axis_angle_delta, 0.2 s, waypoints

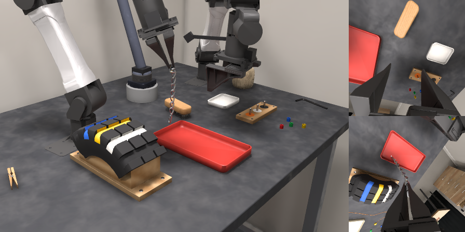R 264 -217 1009, 39 5 -92, 73 60 34, 6. L 270 -9 910, -6 3 -100, -4 100 3, 75. Camera 717 -854 1238, -52 75 -41, 82 58 2

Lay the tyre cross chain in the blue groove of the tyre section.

right position: -4.3 -4.3 1.0; rotation: 0.13 -0.41 -0.90 15.4; gripper: 0.1
